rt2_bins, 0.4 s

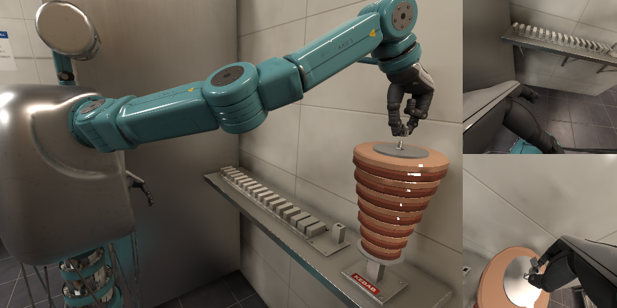R 470 -718 397, 0 0 -100, 84 -54 0, 7, tips 15 31 124, 15 61 125, 7 44 63. L 227 50 55, -29 -70 -65, -90 -3 44, 96, tips 15 12 123, 21 -106 124, 4 -106 125. Base. Camera -135 -791 509, 70 65 -31, 68 -73 -2

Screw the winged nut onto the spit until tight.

0 128 128 118 128 128 128 255 128 128 128 128 128 128 128 128 128 128 128 128 128 128 128 0 128 128 128 128 128 128 128 128 128 128 128 128
